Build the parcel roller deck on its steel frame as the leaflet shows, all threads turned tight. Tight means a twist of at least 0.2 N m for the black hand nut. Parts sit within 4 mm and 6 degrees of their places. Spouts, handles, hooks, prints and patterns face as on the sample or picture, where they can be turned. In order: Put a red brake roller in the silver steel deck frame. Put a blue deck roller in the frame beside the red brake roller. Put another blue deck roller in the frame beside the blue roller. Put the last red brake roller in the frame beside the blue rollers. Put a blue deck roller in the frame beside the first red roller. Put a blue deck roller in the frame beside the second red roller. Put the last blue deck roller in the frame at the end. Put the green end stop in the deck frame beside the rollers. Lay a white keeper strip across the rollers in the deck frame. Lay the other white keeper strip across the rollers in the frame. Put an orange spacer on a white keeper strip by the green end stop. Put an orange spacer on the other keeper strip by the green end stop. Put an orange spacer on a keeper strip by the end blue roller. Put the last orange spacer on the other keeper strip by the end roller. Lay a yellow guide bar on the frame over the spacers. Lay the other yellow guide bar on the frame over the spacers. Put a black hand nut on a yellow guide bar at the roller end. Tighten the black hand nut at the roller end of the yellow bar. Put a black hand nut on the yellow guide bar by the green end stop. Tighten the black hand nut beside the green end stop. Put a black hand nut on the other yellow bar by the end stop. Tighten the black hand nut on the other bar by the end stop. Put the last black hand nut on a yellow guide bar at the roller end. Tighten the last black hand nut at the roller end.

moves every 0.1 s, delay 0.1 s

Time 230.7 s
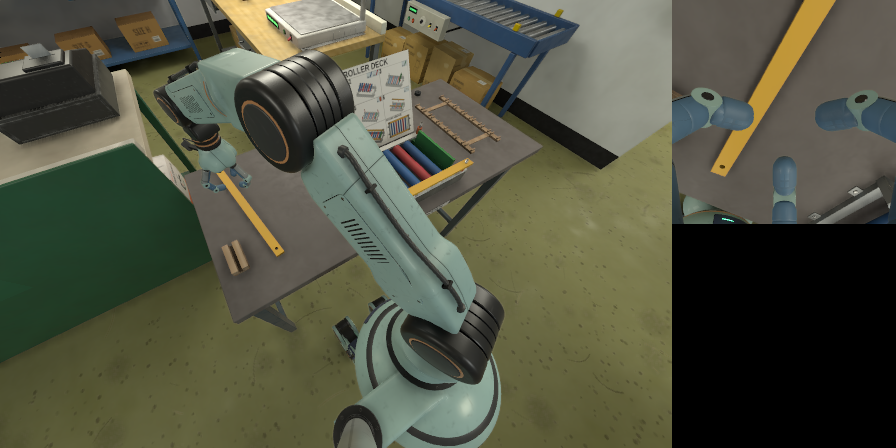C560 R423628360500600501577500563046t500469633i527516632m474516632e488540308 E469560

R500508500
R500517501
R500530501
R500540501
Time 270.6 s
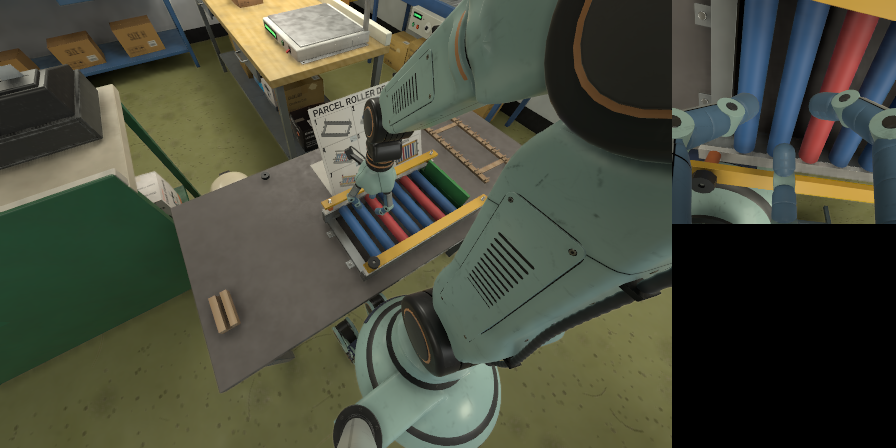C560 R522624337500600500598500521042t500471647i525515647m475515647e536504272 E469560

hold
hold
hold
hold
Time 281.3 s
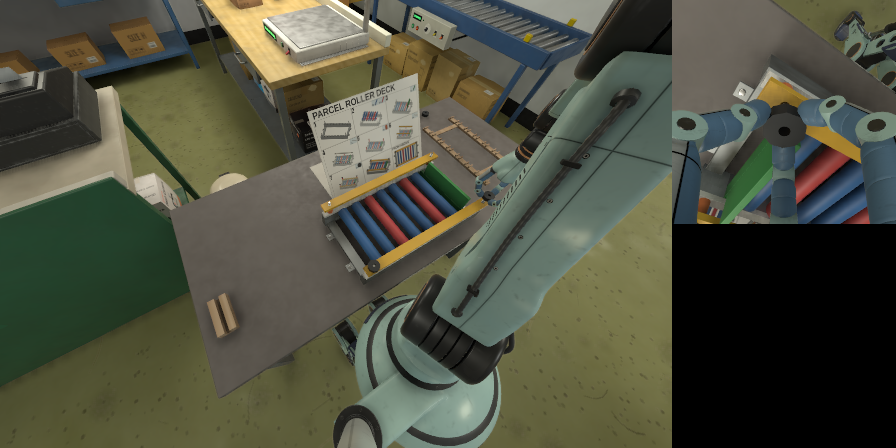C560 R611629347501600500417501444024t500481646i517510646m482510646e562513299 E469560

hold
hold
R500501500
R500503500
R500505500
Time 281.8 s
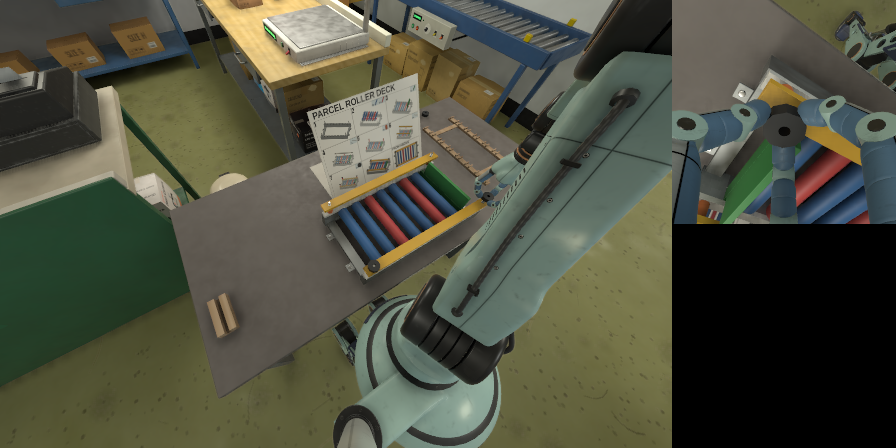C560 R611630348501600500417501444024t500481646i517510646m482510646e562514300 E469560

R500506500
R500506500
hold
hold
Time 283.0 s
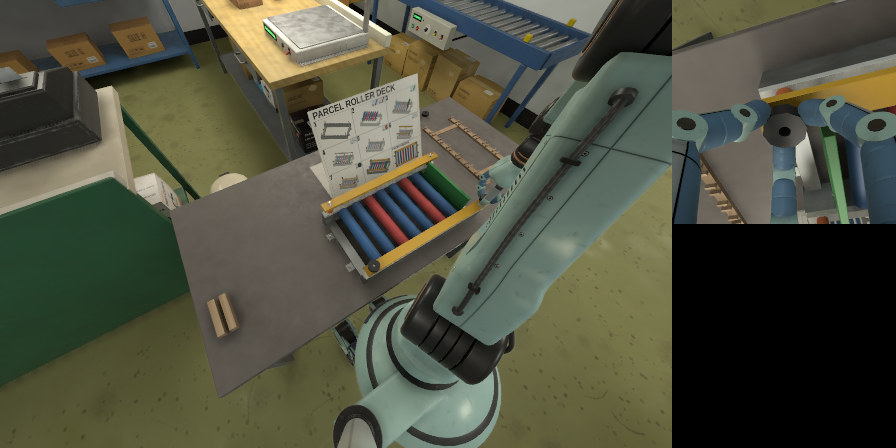C560 R610632348501600501415500553024t500481645i517510646m482510646e563514301 E469560

R500502501500555500500
R501501501500555500500
R501501501500555500500
R501502501500556500500
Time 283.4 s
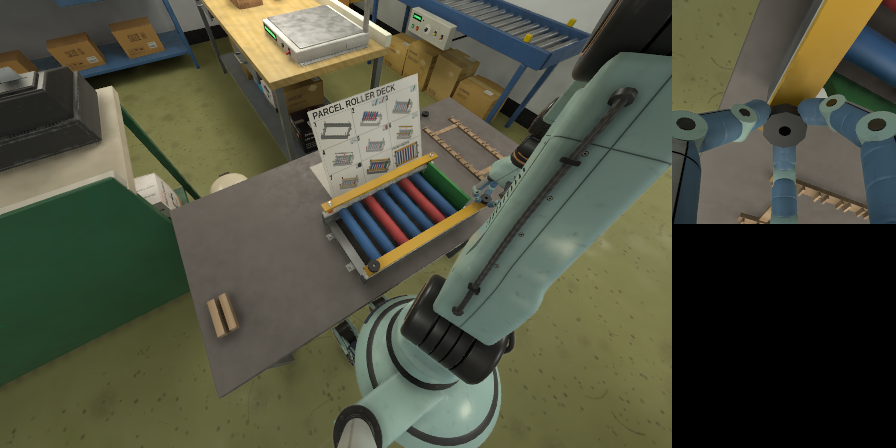C560 R610632348501600500472500596024t500481646i517510646m483510646e563514301 E469560

R501501501500556500500
R501501501500555500500
R501501500500555500500
R502501500500552500500t499511495i483494492m516490491
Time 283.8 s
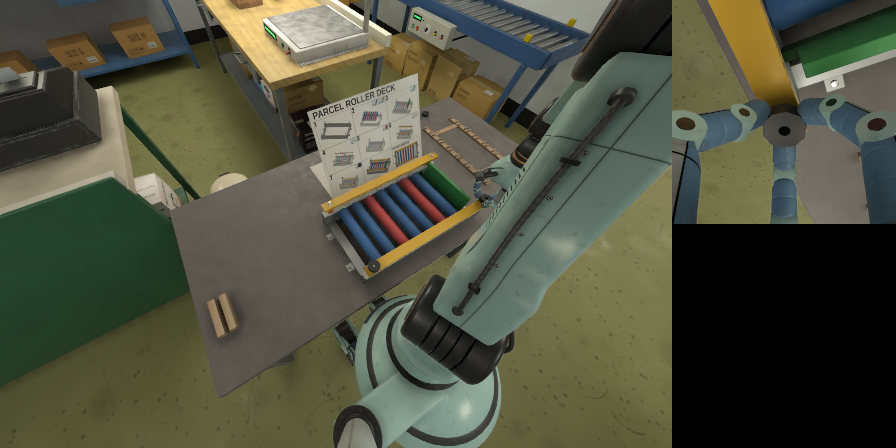C560 R610632348501600500560499580024t500481646i517509646m483510646e563514301 E469560

R502501500500532500500t500504499i494498498m506497498
R502501500500511500500t500499500i501501500m499501500
Rt500497500i502502500m497502500
Rt500496500i503503500m496503500
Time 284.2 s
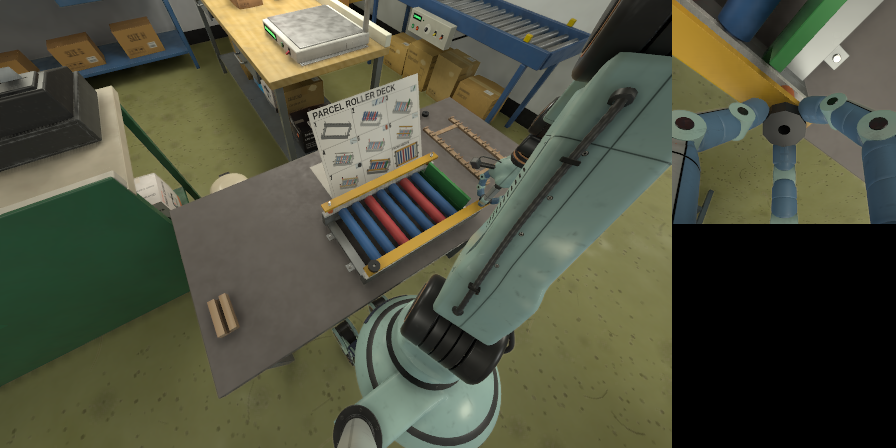C560 R610632348500600500574500567028t500478646i520510646m481511646e563514301 E469560

Rt500483500i514510500m485509500
Rt500481500i516511500m487507501
Rt500488500i511507500
Rt500497500i504502500
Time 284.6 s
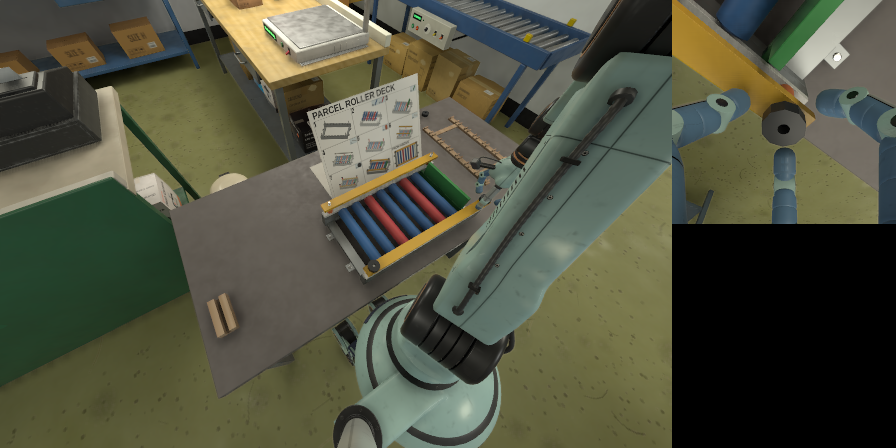C560 R611632348500600500574499567061t500461646i534520646m468519647e563514301 E469560

hold
Ri499499500
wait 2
R503498514
R507496527
R508497527
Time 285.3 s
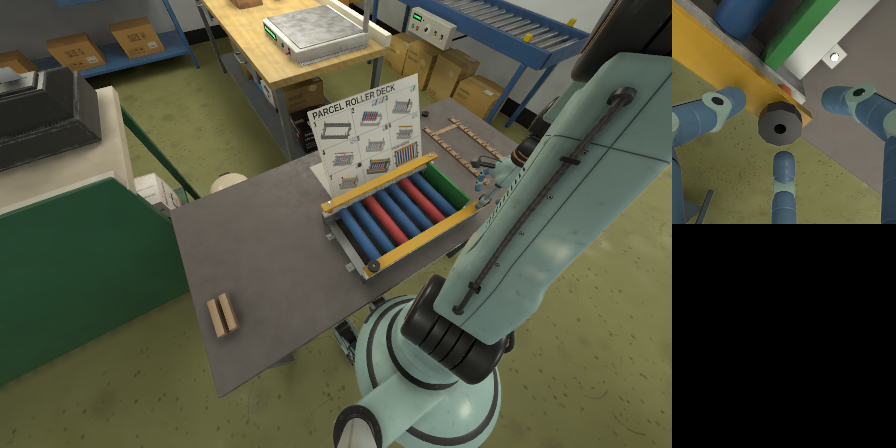C560 R612631353500600500574500567061t500461646i533519646m468519647e565516304 E469560

R508499519501500499500
R511500511t500504500
R514500505
R517501498t500504500
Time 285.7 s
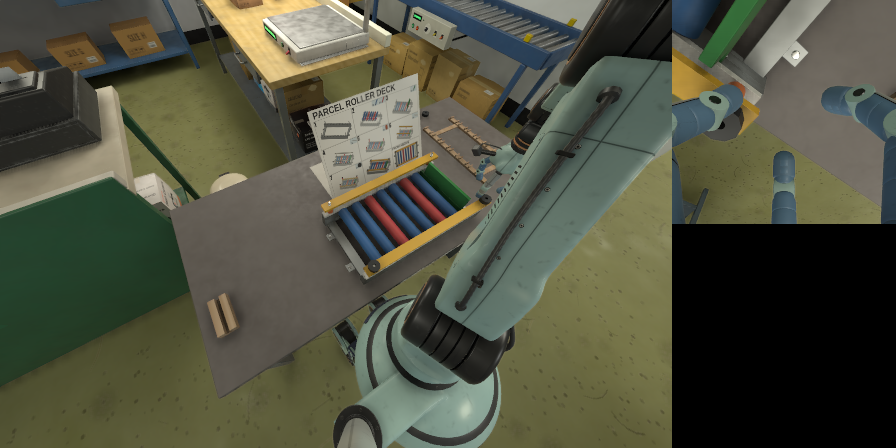C560 R617631359501600501574498567060t500462647i533519646m468519647e568519307 E469560

R517501491500500500500
R513500485t500499500
R507500482t500497500
R500501483t500496500
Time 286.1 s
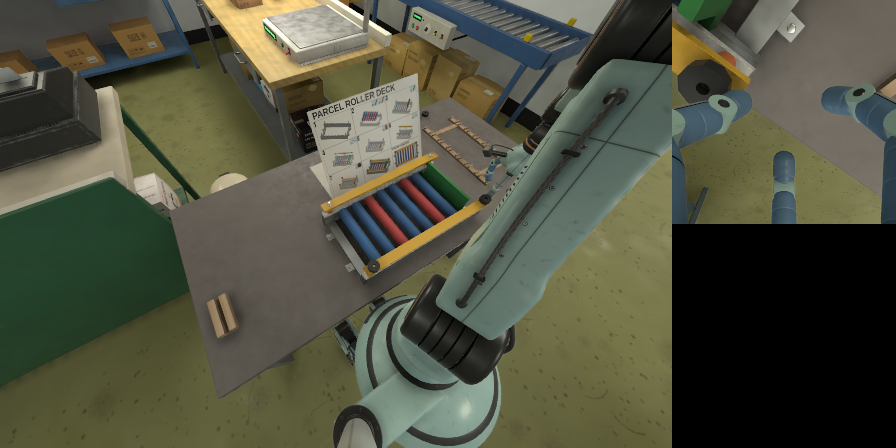C560 R622631355501600501574498567057t500467646i533519646m468519647e570519305 E469560

R495501484t500495501
R489501488t500494501
R484500493t500493501
R482500501500500499500t500494501
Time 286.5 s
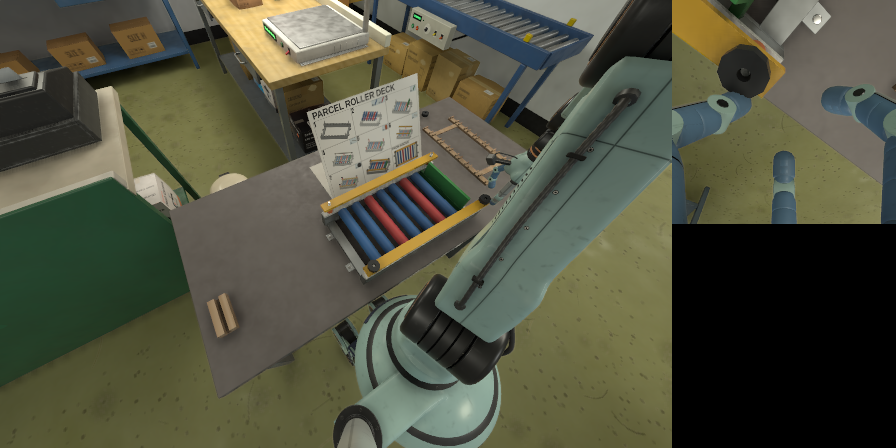C560 R619631350501600501574498567059t500464646i533519646m468519647e567516302 E469560

R482501508t500496501
R486500514
R492500517t500502500
R499500517t500504499
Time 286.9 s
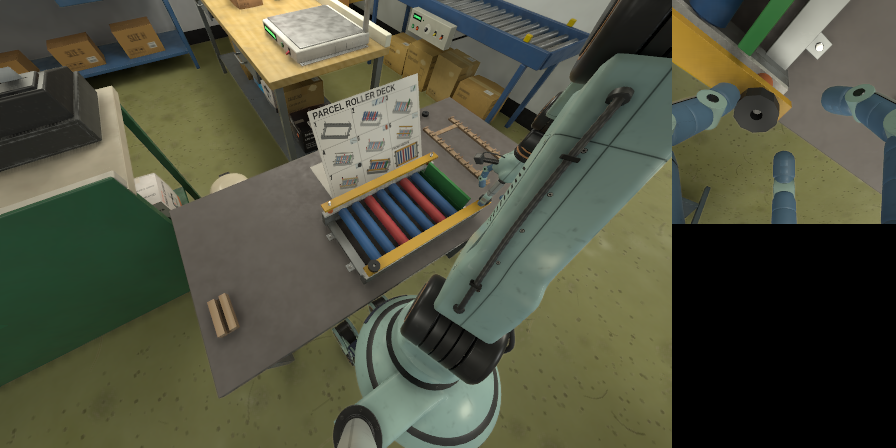C560 R613631353502600501574498567063t500457648i533519646m468519647e565516304 E469560

R504500515501500500500t500505499
R510501511t500506499
R515501505
R517500498t500505499
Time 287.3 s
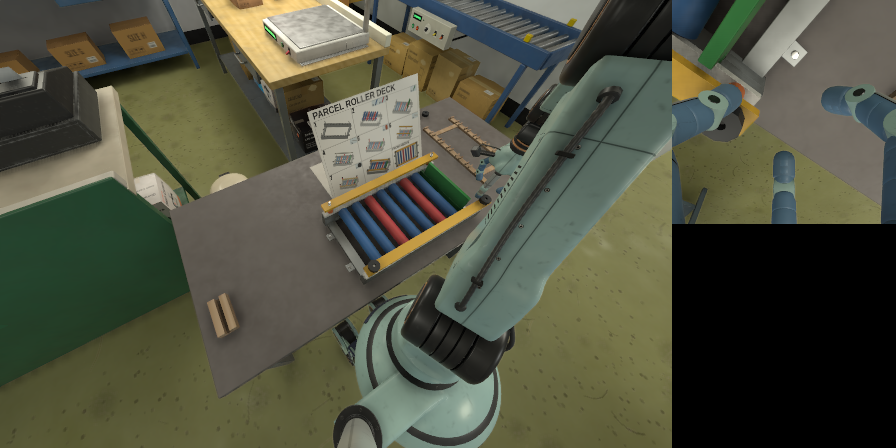C560 R616631359502600502574497567061t500460647i533519646m468519647e567519307 E469560

R516500491
R513500485
R508501482
R501501483t500496501
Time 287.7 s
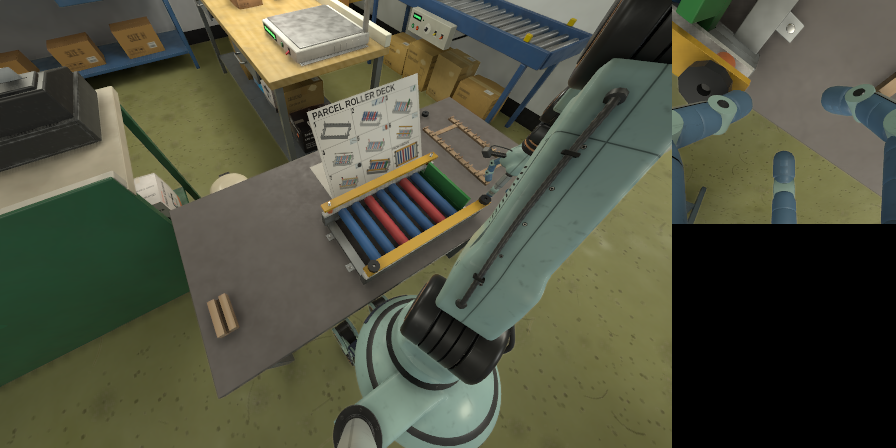C560 R622631355502600502574497567057t500467645i533519646m468519647e570518305 E469560

R495500484500500499500t500495502
R489500488t500494502
R484500494t500494502
R483501502t500495501
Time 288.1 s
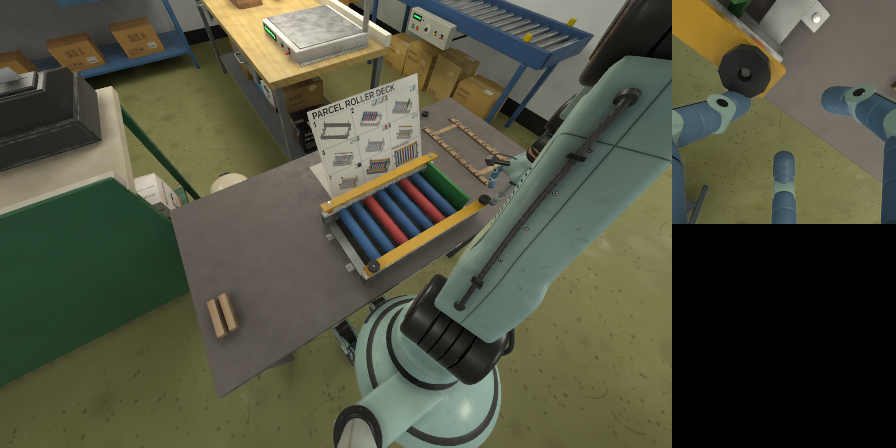C560 R619631350503600502574496567059t500464647i533519646m468519647e566516302 E469560

R483501509
R487500514
R491500517501500500500t500502499
R498500517t500504499
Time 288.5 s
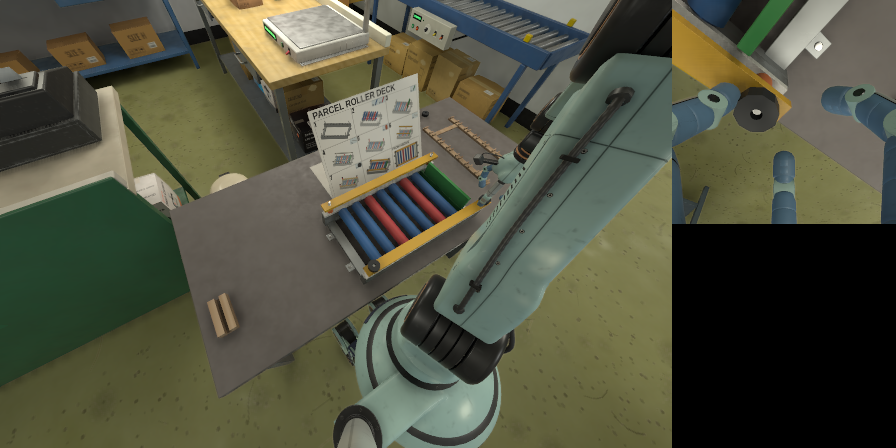C560 R613631353503600502574496567063t500457648i533519646m468519647e564516303 E469560

R505500515t500505499
R511500511t500505499
R515500506t500505499
R517500499
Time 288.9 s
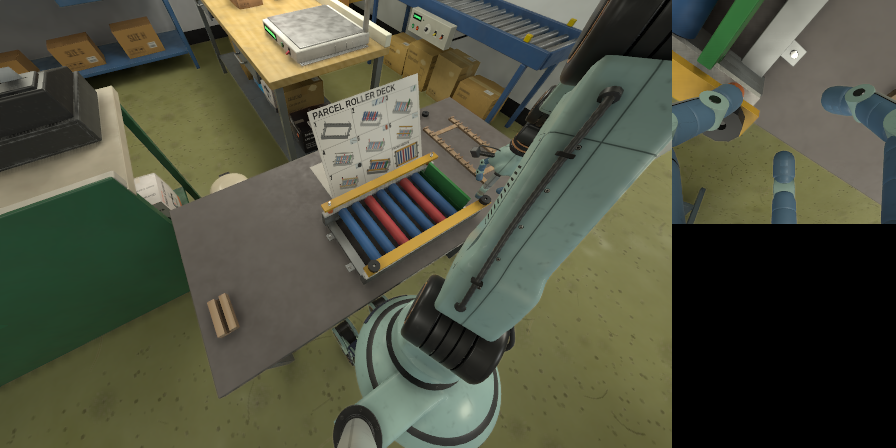C560 R616631359503600503574496567060t500462647i533519646m468519647e567518306 E469560

R517500491500500499500
R513501485
R508501482
R501500483t500496501
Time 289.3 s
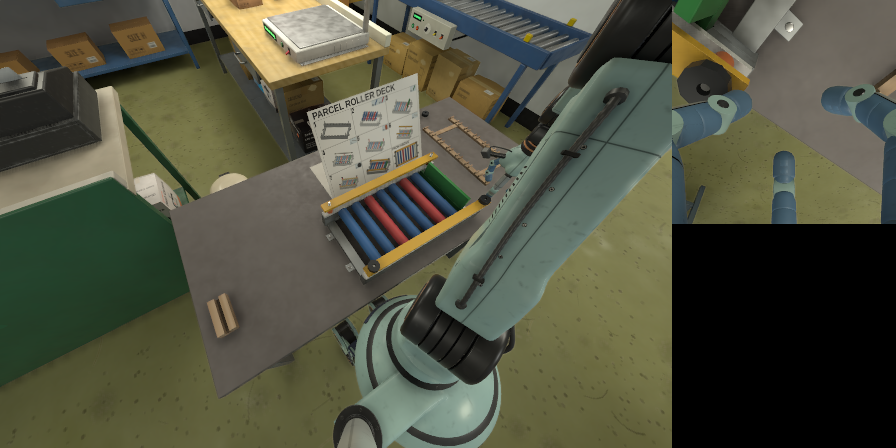C560 R622631355504600503574495567057t500467645i533519646m468519647e569518305 E469560

R495500483t500495501
R488500484501500500500t500494501
R481500486500500500500t500502501i496498500m505497500
R475501493498500502500t500503501
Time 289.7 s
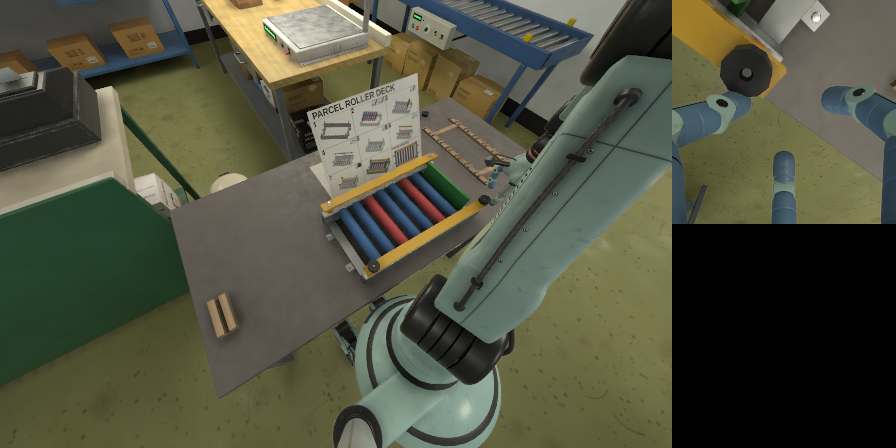C560 R619631348504600504574495567059t500463646i533519646m468519647e565515301 E469560

R474502500497500503500i496498500
R483502502t500505500i496498500m504497500
R494501501499500501500i496498500m503498500
Rt500502500i499499500
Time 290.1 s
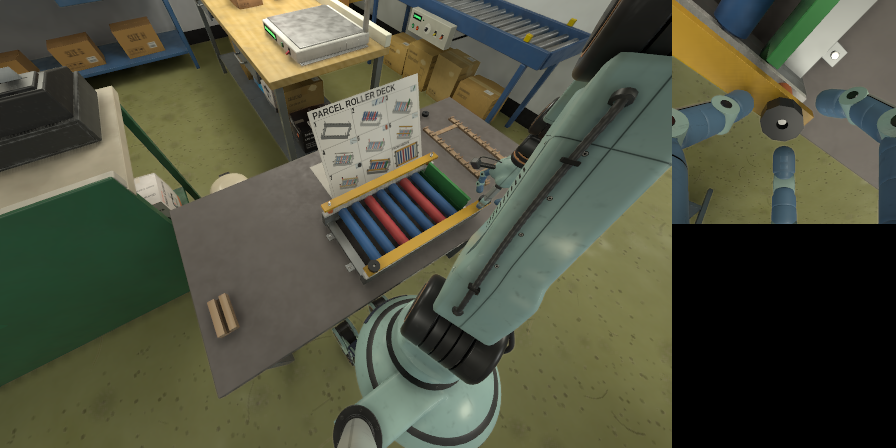C560 R610632348501600501574498567047t500469647i528516646m473515647e563514301 E469560

Rt500506498i493496498m508496497
Rt500501500i498499500m501500500
hold
R500500500500488500500t500500501i499500500m501500500
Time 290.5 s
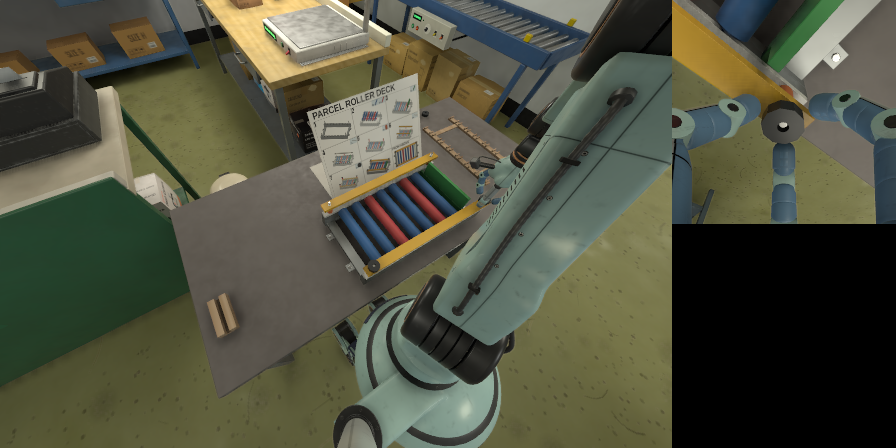C560 R610632348501600500574499567039t500472646i524514646m477514646e563514301 E469560

R500500500500466500500t500506498i493496497m508495497
R500500500500452500500t500502499i497498499m503498499
R500500500500448500500t500499500i501500501m498501501
R500500500500447500500m495503502
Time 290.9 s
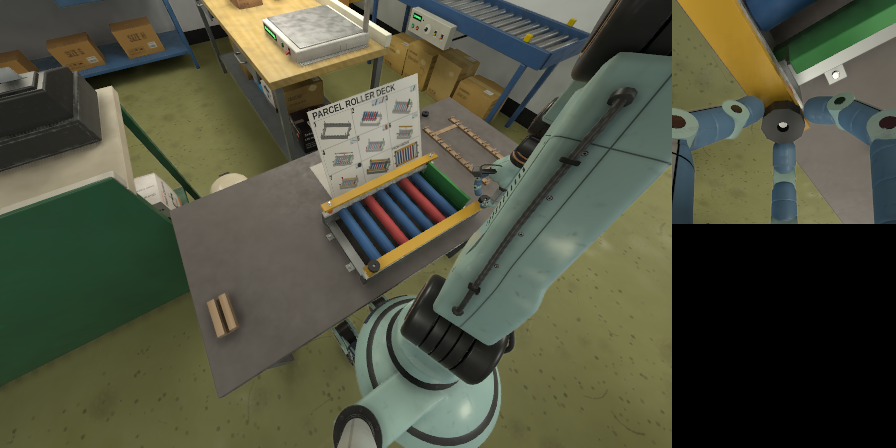C560 R610632348501600501530499595031t500476645i520512645m481511645e563514301 E469560

R500500500500446500500t500498501
R500500500499447500500
R500500500499448500500
R500500500500447500500
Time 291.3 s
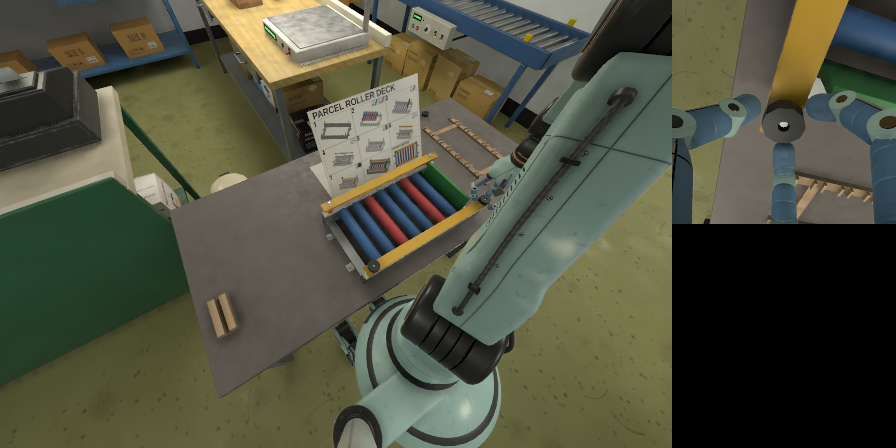C560 R610632348501600500452500588038t500473646i523513646m477514647e563514301 E469560

R500500500500447500500
R500500500500446500500
R500500500500447500500
R500500500500447500500
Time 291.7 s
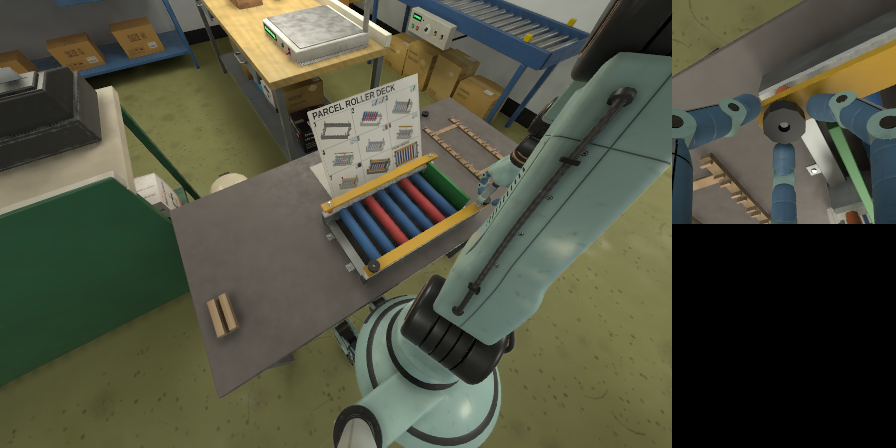C560 R610632348501600500403501525038t500473646i523513646m476514647e563514301 E469560

R500500500500448500500
R500500500500459500500
R500500500500480500500
hold
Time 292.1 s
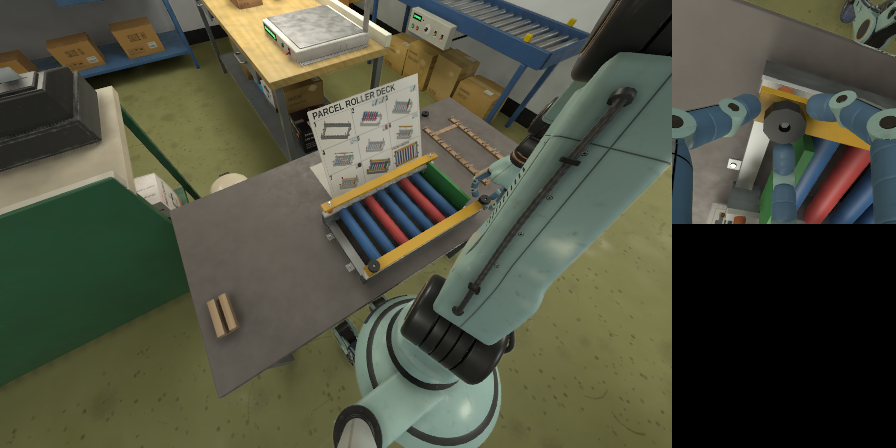C560 R610632348501600500408501460038t500473646i523513646m476514647e563514301 E469560

hold
Rt500505500i496498500m504498500
hold
Rt500505500i496498500m504498500
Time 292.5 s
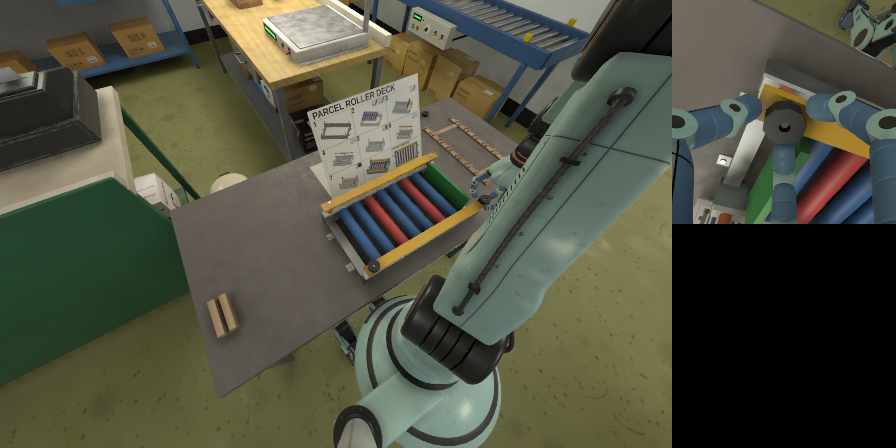C560 R610632348501600500409501459031t500477646i520512646m479512647e563514301 E469560

Rt500505500i496498500m504497500
Rt500502500i496498500m504497500
Rt500499500i499499500m504497500
Rt500506498i494496497m506496497
R500500500t500517492i481489489m519489489
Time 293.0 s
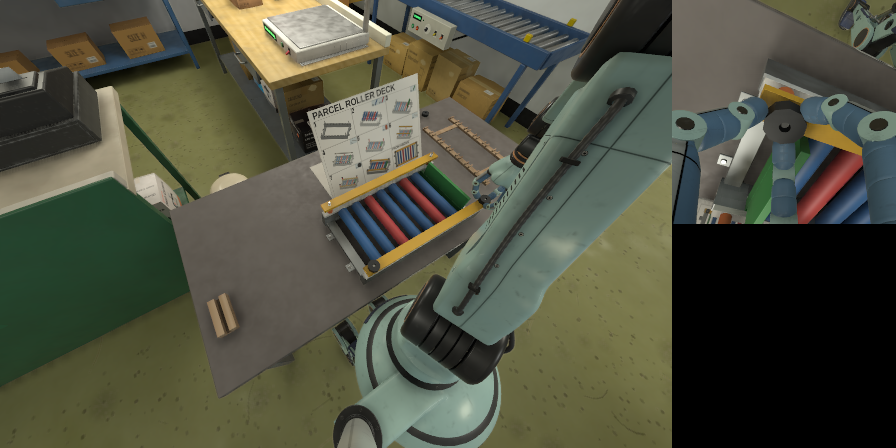C560 R610632348501600500409501459026t500478647i519510646m482510647e563514301 E469560

Rt500526486i471484480m528484480
Rt500524487i472484481
R500499500500504500500i472484481m528484481
R500499500500523500500t500523487m528484480
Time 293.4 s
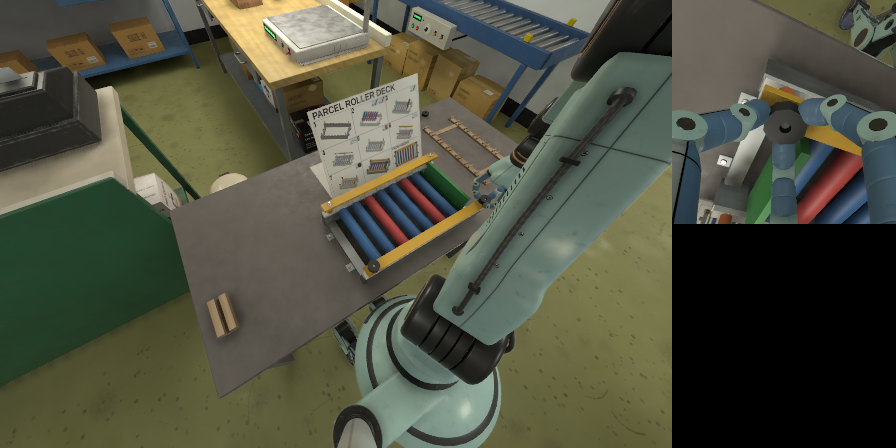C560 R610632348501600500408501461024t500480646i518510646m483509646e563514301 E469560

R500499500500544500500t500524487i471483480
R500499500500553500500t500525486i469482478m530483478
R500499500500555500500t500526485i469482477m531483477
R499499500500555500500
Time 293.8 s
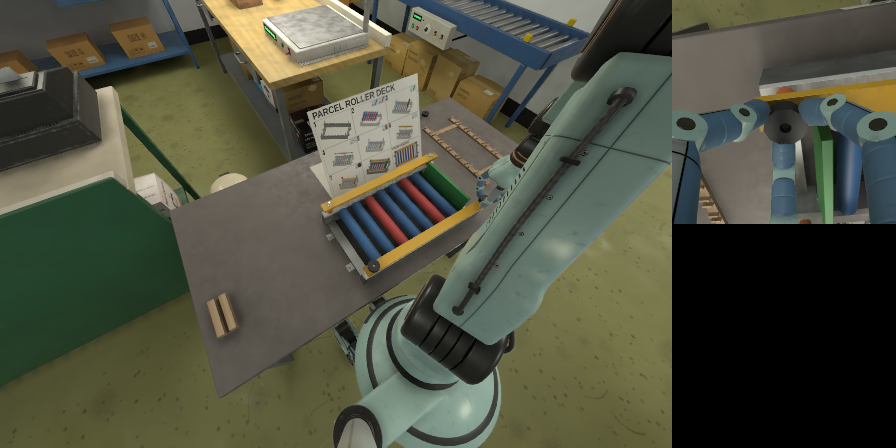C560 R610632348501600500406500534024t500480646i518510646m483510646e563514301 E469560

R499499500500555500500
R499499500500555500500
R499499500500554500500
R500499501500555500500
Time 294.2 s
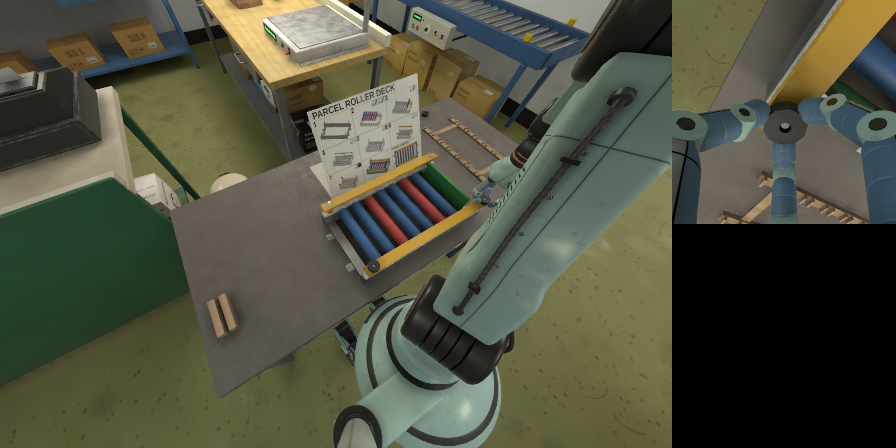C560 R610632348500600500462500592023t500480646i518509646m483510646e563514301 E469560

R500499501500555500500
R500499501500555499500
R500499501500555499500
R500498501501555500500
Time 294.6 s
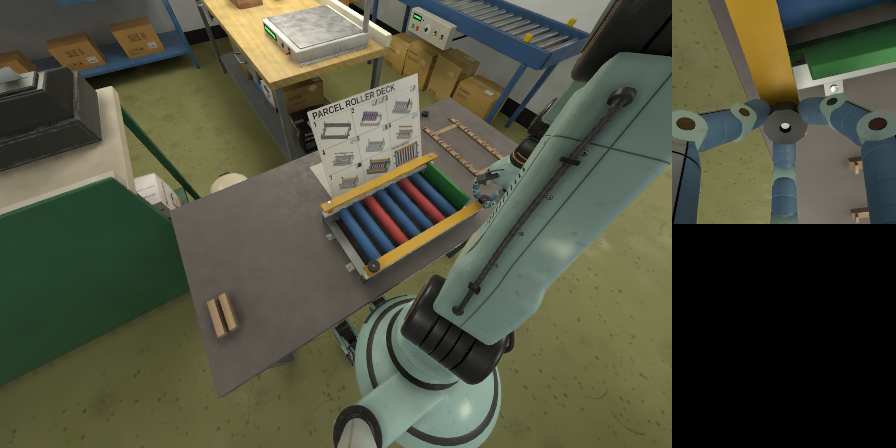C560 R610632348501600500552500585023t500480646i518509646m484510646e563514301 E469560

R500498501501554500500
R500499501500555500500
R500498501500555500500i468484477m530481477
R501498501500555500500
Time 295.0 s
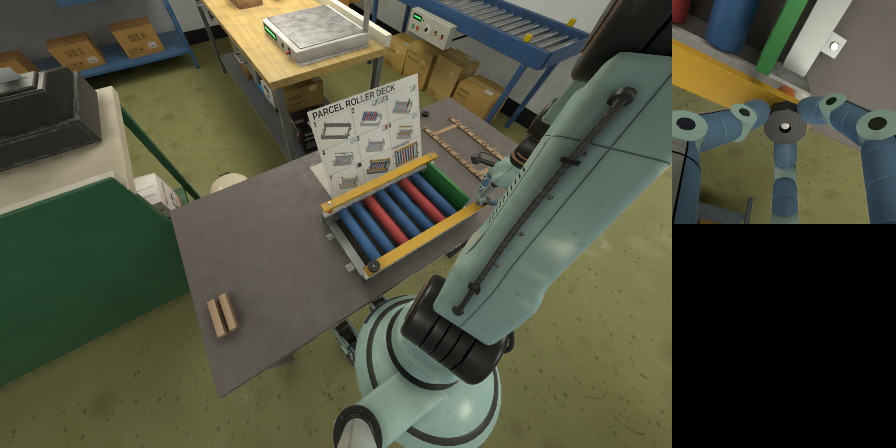C560 R610633348500600500598500519023t500481646i518508645m484511646e563514301 E469560

R501498501500553500500
R501498501500546499500i467486478
R501498501500537499500
R501498500501534500500
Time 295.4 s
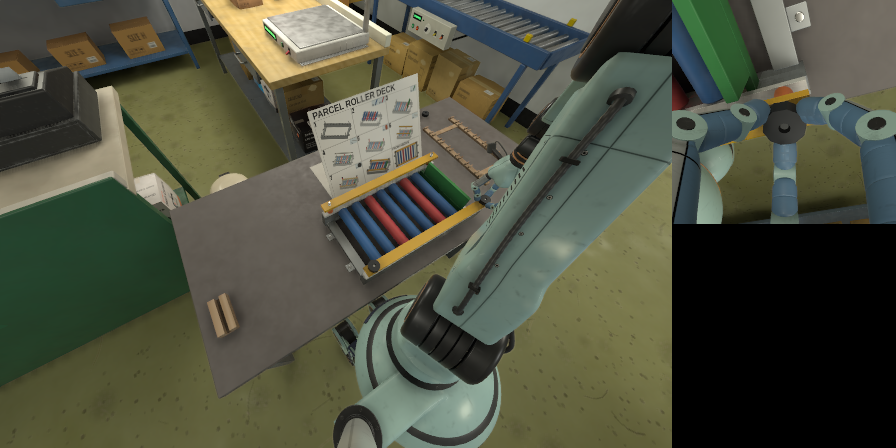C560 R610633348501600500592499460023t500481646i518508645m483510646e563514301 E469560

R501498500501533500500
R501498500500532500500
R500498500500532500500
R500498500500533499500
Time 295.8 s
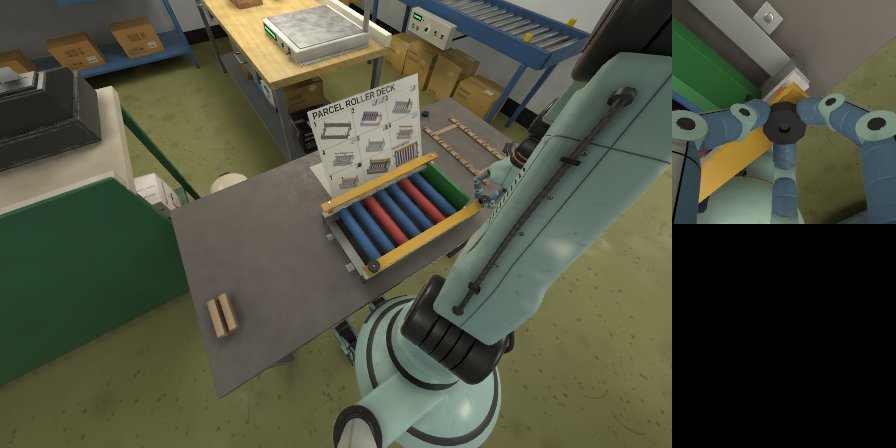C560 R610633348500600501557500418023t500481646i518508645m484510646e563514301 E469560

R501498500500533499500i467486478m530479477
R501498500500533500500
R501498500500533500500
R500498500500533500500
